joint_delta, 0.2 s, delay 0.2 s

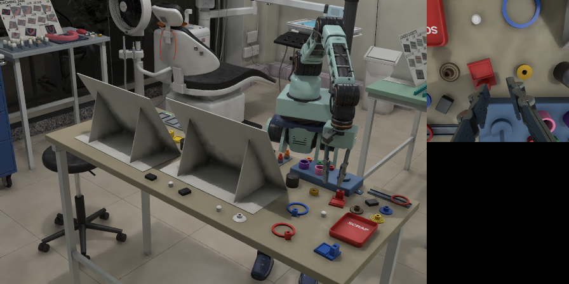R joints -20 51 -1 65 0 64 -155, 624 207 937, 0 -1 -100, -10 -99 1, 32. Torso joints 367. Base. Camera 2048 295 1676, -86 -30 -41, -34 94 3

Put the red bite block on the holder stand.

R480514503474498511528500
